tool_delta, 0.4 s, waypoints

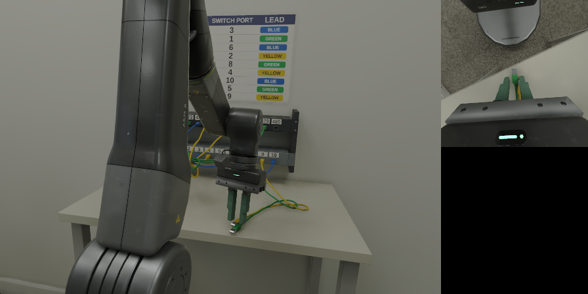R 49 306 600, -6 99 -10, -85 0 53, 20. Base. Camera 1144, 1 22 98, 100 -3 0

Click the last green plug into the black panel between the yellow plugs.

R499500523 B500500500
